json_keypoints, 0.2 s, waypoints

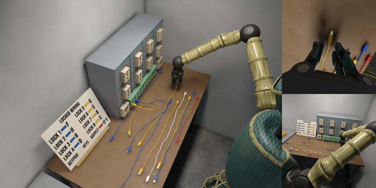R 719 -461 68, 0 -13 -99, -100 -2 0, 32. Base. Camera 295 818 1265, 36 -61 -71, -86 -51 0
{"arm": {"points": [718.7, -445.8, 186.9, 744.9, -460.5, 67.8, 693.0, -461.7, 67.9]}, "base": [0.0, 0.0, 0.000]}

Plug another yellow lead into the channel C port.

{"arm": {"points": [718.4, -446.7, 159.1, 744.4, -461.5, 40.0, 692.4, -463.2, 40.2]}, "base": [0.2, 0.0, 0.000]}
